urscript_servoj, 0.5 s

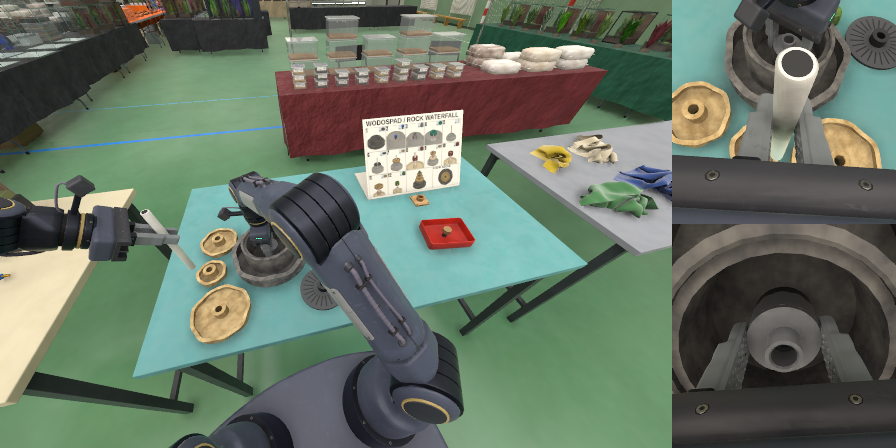R joints -48 54 -36 75 11 66 121, 517 8 50, 0 -1 -100, 97 -23 0, 51. L joints 10 12 -1 89 32 74 84, 477 195 225, 19 -74 -64, -97 -25 0, 15. Torso joints 393. Base. Head -21 47. Camera 47 -28 607, 63 -25 -73, -37 -93 0
servoj([-0.8422, 0.9431, -0.6321, 1.3026, 0.1883, 1.1538, 2.1114]) # right
rq_move(137) # right
servoj([0.1679, 0.2180, -0.0248, 1.5599, 0.5579, 1.2956, 1.4585]) # left
rq_move(221) # left
set_torso([0.393])
set_base([0.000, 0.000, 0.0000])
set_head([-0.3747, 0.8199])

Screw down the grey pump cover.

servoj([-0.8566, 0.9530, -0.6614, 1.2999, 0.2148, 1.1606, 2.2163]) # right
rq_move(97) # right
servoj([0.1679, 0.2172, -0.0248, 1.5606, 0.5579, 1.2956, 1.4584]) # left
rq_move(252) # left
set_base([0.000, 0.000, -0.0001])
